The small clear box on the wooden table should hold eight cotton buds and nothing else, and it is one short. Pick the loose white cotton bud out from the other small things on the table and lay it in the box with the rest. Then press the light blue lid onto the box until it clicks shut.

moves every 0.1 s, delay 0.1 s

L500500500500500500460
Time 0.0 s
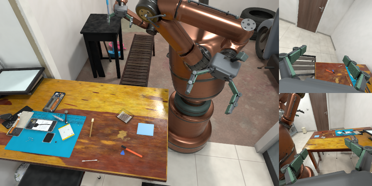C546 R465637542500527404401487497138e528678617 L558614345454542422411477540138e512564429

L493500498500502499460
L482500494501504498460
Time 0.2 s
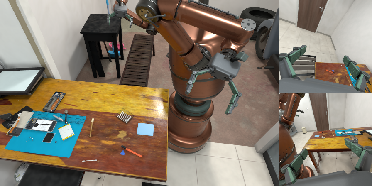C546 R465637542500527404401487497138e528678617 L558614345454542422411477540137e512564429

L465501490501508497460
L449502487501511496460
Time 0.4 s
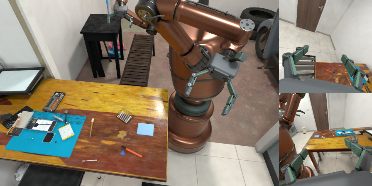C546 R465637542500527404401487497138e528678617 L555613344452543423412477542123e511565430

L437505487501514494460
L430507489501516494460
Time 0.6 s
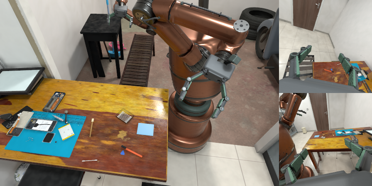C546 R464637542500527404401487497138e528678617 L548614342449544426414479547105e508567432

L428511491501517493460
L427515494501517493460
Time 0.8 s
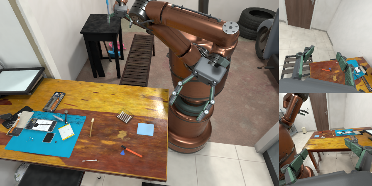C546 R464637542500527404401487497138e528678617 L537615340444547431418482554087e504571435

R501499500 L428520495501518493460
L429525496501518493460
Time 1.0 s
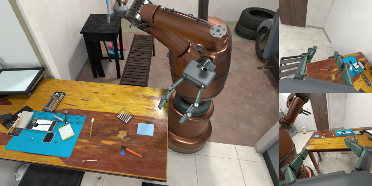C546 R464637542500527404401487497138e528678617 L526617339440549437422485561068e501575437

L431530497500518493460
L433534497500518494500
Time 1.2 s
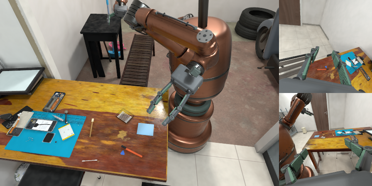C546 R465637542500527404401487497138e528678617 L512622338436553444429488570046e497581439

L435538497499518493500
L437541497499518494500
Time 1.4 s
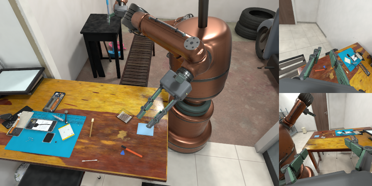C546 R465637542500527404401487497138e528678617 L504627337434555449434490575032e496582440

L439544497499518493500e483529492
L441547497499518493500e484530488
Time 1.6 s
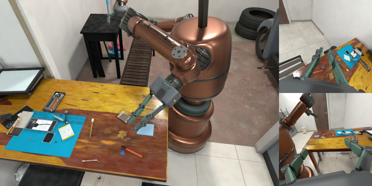C546 R465637542500527404401487497138e528678617 L494633337431557455441492581024e493586439

L444550497499518493500e484532485
L446552497499518494500
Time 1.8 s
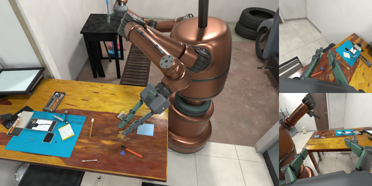C546 R465637542500527404401487497138e528678617 L485640336429559462449495586024e491591438

L448554497499518494500
L450555497498518495500
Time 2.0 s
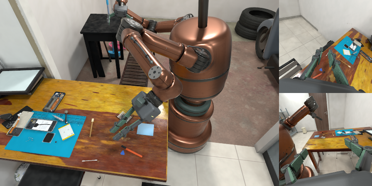C546 R465637542500527404401487497138e528678617 L475650336428562470459497591024e487598434

L452557498498517496500
L454558498499516497500
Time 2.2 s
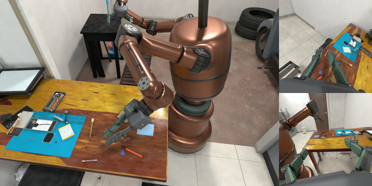C546 R465637542500527404401487497138e528678617 L469657335427564475466499594024e486601433

L456560498499516499500
L458561498500515500500
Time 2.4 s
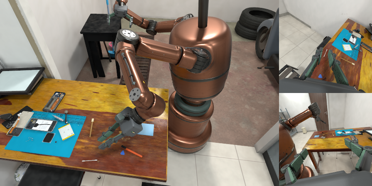C546 R465637542500527404401487497138e528678617 L462666335426565481474500597024e484606430

L460563497500514500500
L462563498500513500500
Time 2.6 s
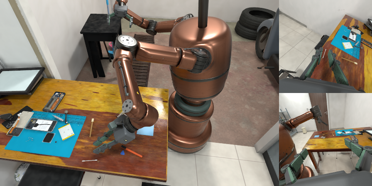C546 R465637542500527404401487497138e528678617 L455675335425565487482500598024e483612427

L466560498499510500500
L472554498
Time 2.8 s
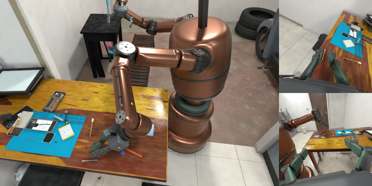C546 R465637542500527404401487497138e528678617 L448688334424565493491499600024e482621421

L480542498
L488529499
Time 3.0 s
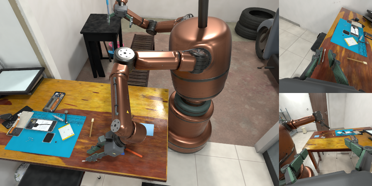C546 R464637542500527404401487497138e528678617 L444695334424565495493500600024e481626420

L494516500
L498508500
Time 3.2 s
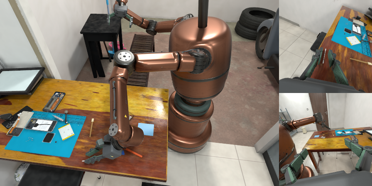C546 R464637542500527404401487497138e528678617 L442698334424565495493500600024e481628419

hold
hold
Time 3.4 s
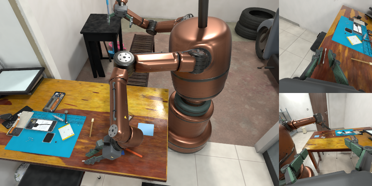C546 R465637542500527404401487497138e528678617 L442700334424565495493500600024e481629419

hold
L500499500
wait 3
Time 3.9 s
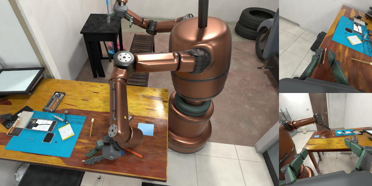C546 R465637542500527404401487497138e528678617 L442700334424565494493500600024e481629420

L500499500500500500489
L500501501
L501503501
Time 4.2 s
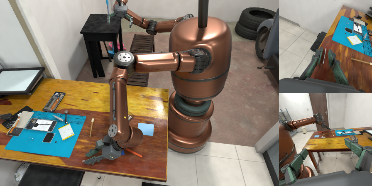C546 R465637542500527404401487497138e528678617 L442700334424565494493500600020e481629420

L501505502
L501506502
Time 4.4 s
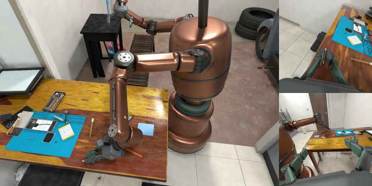C546 R465637542500527404401487497138e528678617 L442700334424565494493500600013e481629420

L501506501
L501506501
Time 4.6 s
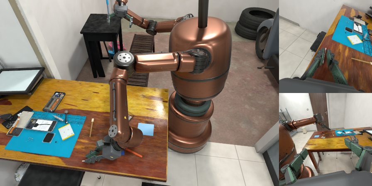C546 R465637542500527404401487497138e528678617 L442701334424565494493500600013e481630420

L501506500
L500507500
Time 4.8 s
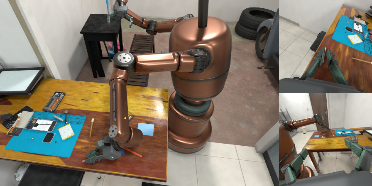C546 R465637542500527404401487497138e528678617 L442702334424565494493500600013e481630420

L500507500
L500507500
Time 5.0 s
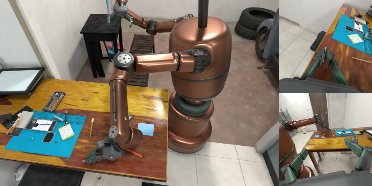C546 R465637542500527404401487497138e528678617 L442703334424565494493500600013e481631420

L500506500
L500506500
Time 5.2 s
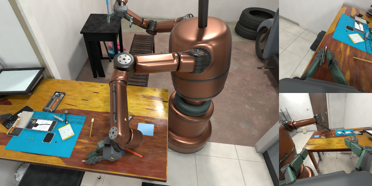C546 R465637542500527404401487497138e528678617 L442704334424565494493500600013e481632420

L500500500
hold
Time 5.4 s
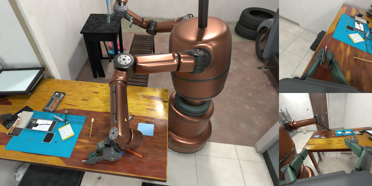C546 R465637542500527404401487497138e528678617 L442704334424565494493500600013e481632419

hold
hold
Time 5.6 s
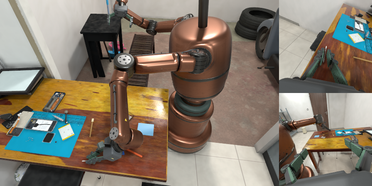C546 R465637542500527404401487497138e528678617 L442704334424565494493500600013e481632419

hold
hold
L500500500500500500487
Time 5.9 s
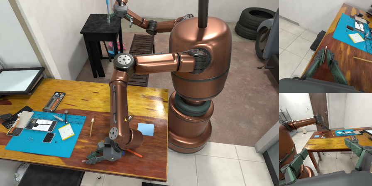C546 R465637542500527404401487497138e528678617 L442704334424565494493500600013e481632419

hold
hold
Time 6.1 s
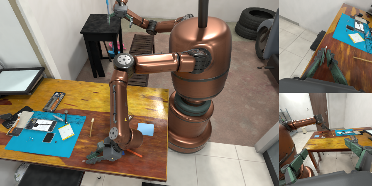C546 R465637542500527404401487497138e528678617 L442705334424565494493500600005e481632419

hold
hold
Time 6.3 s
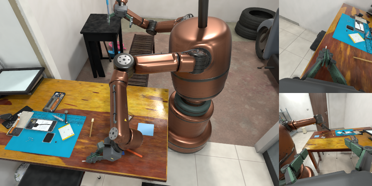C546 R465637542500527404401487497138e528678617 L442705334424565494493500600002e481632419

hold
L501499500
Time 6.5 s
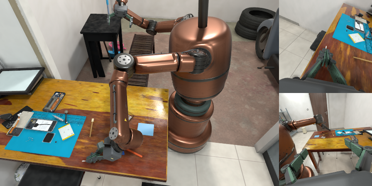C546 R465637542500527404401487497138e528678617 L442705334424565494493500600001e481632419

L502494502
L504487504
L510478513500504500500
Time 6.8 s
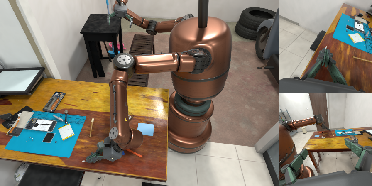C546 R465637542500527404401487497138e528678617 L442704334424565494493500600001e481632420

L518472523500508500500
L529472535500514500500
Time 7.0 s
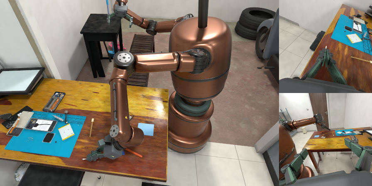C546 R465637542500527404401487497138e528678617 L443701336424565495494500600001e481630421

L537475545501518501500
L542480552501520501500e502479505
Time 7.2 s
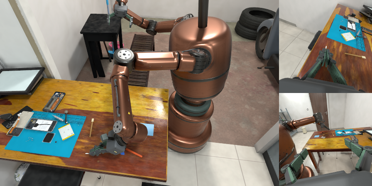C546 R465637542500527404401487497138e528678617 L448696342424565500501501600001e481627422

L545485556501522500500e506467498
L546489558501522500500e510453494
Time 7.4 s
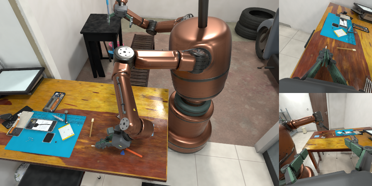C546 R464637542500527404401487497138e528678617 L456693352424564510514501599001e481622424

L547493559501523500500e514445489
Re501499501 L547496559501523500500e518443485
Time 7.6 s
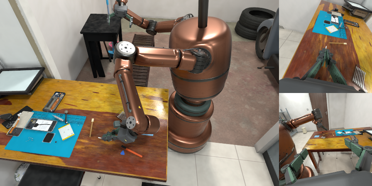C546 R465637542500527404401487497138e528678617 L463691360426564518525501597001e483614423

L547498560501523499500e522444483
L547501560501523499500e520454485
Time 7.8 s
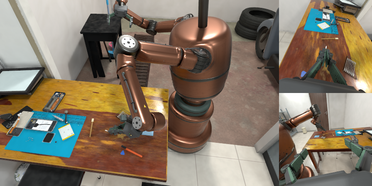C546 R465637542500527404401487497138e528678617 L468691367427564525533501594001e484610422

L546504559501522499500e517466487
L542506553501521499500e513475490
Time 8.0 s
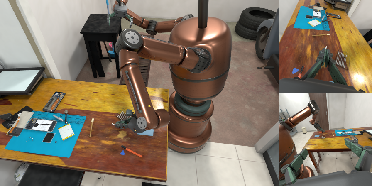C546 R465637542500527404401487497138e528678617 L475691376431564533543501590001e488601419

L537508546501518499500e508486493
L527508533
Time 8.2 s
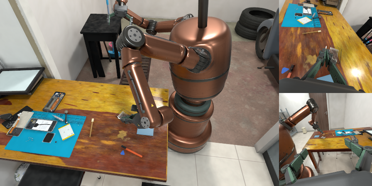C546 R465637542500527404401487497138e528678617 L482692385435564540553501585001e490597418

L518507523500507499500
L510504512
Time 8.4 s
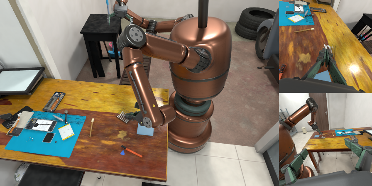C546 R465637542500527404401487497138e528678617 L486693390438564545558500581001e491595417

L505502506500502500500
hold
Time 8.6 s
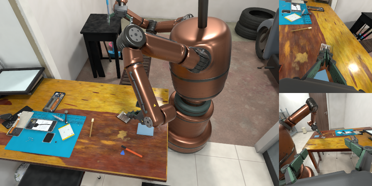C546 R465637542500527404401487497138e528678617 L487694392439565545559500580001e491595417

hold
hold
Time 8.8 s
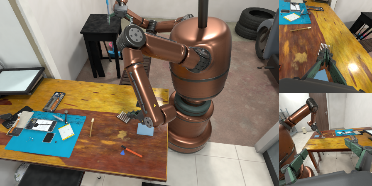C546 R465637542500527404401487497138e528678617 L487694392439565546560500580001e491596417

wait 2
L494499505
L488500510
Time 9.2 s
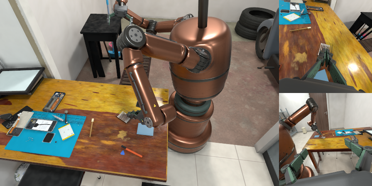C546 R465637542500527404401487497138e528678617 L487694392439564546560500580001e491596417

L482505516
L480512518
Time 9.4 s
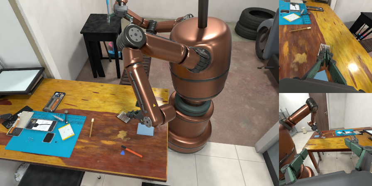C546 R465637542500527404401487497138e528678617 L486694393439564546560500580001e490595418

L485517513
L491519507
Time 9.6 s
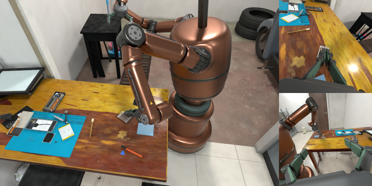C546 R465637542500527404401487497138e528678617 L483695396439564546560500580001e490595422

L497517503
L499514501
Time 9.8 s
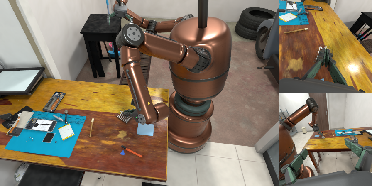C546 R465637542500527404401487497138e528678617 L481698398439565546560500580001e489597423

L500509500
hold
